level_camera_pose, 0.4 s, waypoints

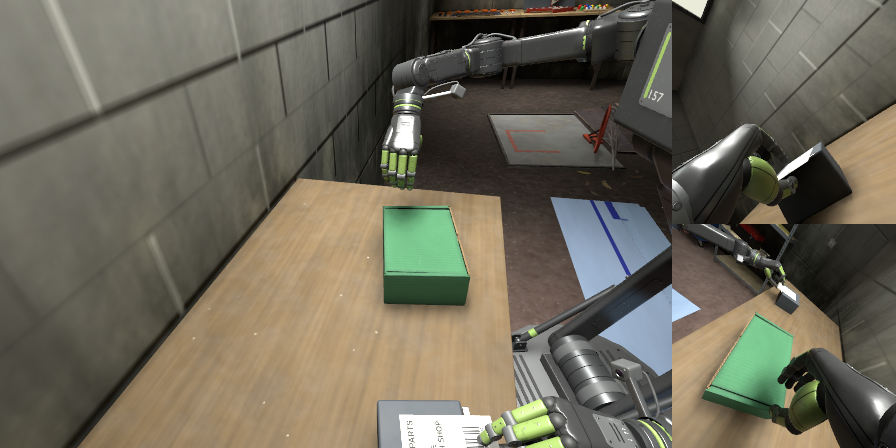R 137 402 751, 0 100 -1, -27 -1 -96, 31, tips 15 24 124, 21 69 126, 4 70 126, -12 70 122, -28 73 109. L 158 474 219, -84 53 3, 53 84 -3, 10, tips 16 -29 124, 16 -64 126, 6 -44 75, -10 -40 66, -21 -39 60. Base. Camera 1356, -4 56 83, 100 6 0
R534600438500600499473499404031t500500500i500500500m500500500r500500500l500500500 L540619305416553503553584497010t500500500i500500500m500500500r500500500l500500500 B500500500

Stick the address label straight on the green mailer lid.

Rt500500501l500501500 L540619305416554503554584497000t499493500i501510500r500500499
